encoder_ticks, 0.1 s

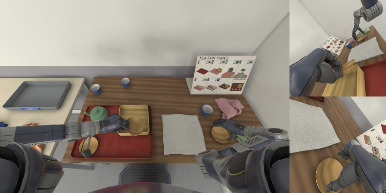R joints 51 19 22 78 31 -104 -100, 316 -474 55, 2 1 -100, 83 56 2, 90, tips 15 -6 125, 21 100 126, 4 99 125, -12 100 121, -28 98 106. L joints 73 83 -147 114 34 26 12, 308 101 163, 19 -50 -84, -29 79 -54, 0, tips 15 -39 125, 24 -53 126, 6 -54 125, -10 -43 56, -22 -42 51. Torso joints 680. Base. Head 0 54. Camera 105 0 731, 58 0 -81, 0 -100 0
2631,2268,2294,2931,2401,859,912,90,15,-6,125,21,100,126,4,99,125,-12,100,121,-28,98,106,2881,2997,376,3348,2438,2338,2180,0,15,-39,125,24,-53,126,6,-54,125,-10,-43,56,-22,-42,51,680,0,0,2048,2047,2668

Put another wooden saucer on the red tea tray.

2631,2268,2294,2931,2401,858,913,91,15,-6,124,21,100,126,4,99,125,-12,100,121,-28,100,105,2906,2976,380,3353,2212,2343,2341,0,17,-51,121,22,-46,123,6,-49,123,-11,-42,56,-21,-41,51,679,0,0,2048,2047,2668
